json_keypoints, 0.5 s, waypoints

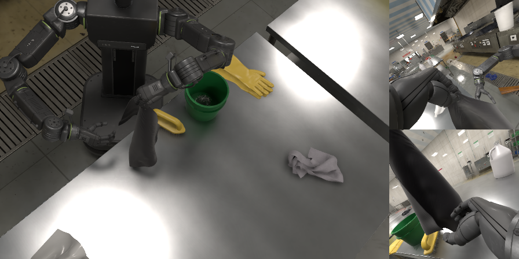R 508 -28 183, -61 72 -34, 76 65 1, 35, tips 13 15 105, 18 64 105, 3 63 105, -10 64 102, -23 66 92. L 528 80 450, -7 -28 -96, -49 85 -21, 0, tips 10 -35 104, 18 -41 105, 4 -46 107, -11 -39 103, -24 -40 92. Camera 1313 61 1811, -45 13 -89, 1 99 13
{"right": {"points": [580.9, -113.8, 224.0, 487.2, -45.4, 182.8, 529.5, -9.6, 183.2], "thumb": [12.7, 15.5, 104.6], "index": [17.6, 63.7, 105.3], "middle": [3.4, 63.3, 105.3], "ring": [-10.4, 64.0, 102.3], "little": [-23.2, 66.2, 91.7]}, "left": {"points": [537.3, 113.9, 565.2, 523.5, 88.5, 448.3, 533.3, 71.5, 452.5], "thumb": [10.4, -34.8, 104.3], "index": [17.7, -40.8, 105.0], "middle": [3.6, -46.0, 107.2], "ring": [-10.5, -38.6, 102.7], "little": [-23.6, -39.9, 92.2]}}

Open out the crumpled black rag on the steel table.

{"right": {"points": [580.9, -113.8, 224.0, 487.0, -45.5, 182.9, 529.6, -9.5, 183.2], "thumb": [12.8, 15.2, 104.6], "index": [17.5, 63.9, 105.0], "middle": [3.4, 63.5, 105.3], "ring": [-10.5, 63.8, 102.3], "little": [-23.1, 66.1, 91.7]}, "left": {"points": [537.3, 113.9, 565.3, 523.4, 88.5, 448.4, 533.2, 71.6, 452.7], "thumb": [18.7, -73.5, 78.4], "index": [15.3, -19.9, 93.3], "middle": [4.4, -29.5, 98.0], "ring": [-10.4, -38.1, 102.5], "little": [-23.5, -40.6, 92.1]}}
